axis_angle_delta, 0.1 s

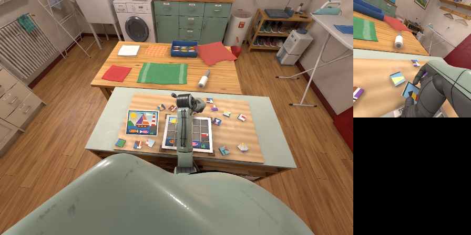R 532 363 59, 1 10 -99, 100 -9 0, 24, tips 23 26 129, 22 85 131, 8 54 76, -14 52 68. Base. Head 46 55. Camera 80 52 773, 39 41 -82, 72 -69 0

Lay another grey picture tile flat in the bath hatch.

position: 0.3 -3.5 -0.1; rotation: -0.07 0.02 -1.00 16.0; gripper: 0.9; thumb: 0.1 1.1 -0.3; index: 0.2 -1.1 -0.4; middle: 0.0 -0.1 0.1; ring: 0.0 0.0 0.0
base: 0.0 0.0 0.0
head: -0.1 0.0
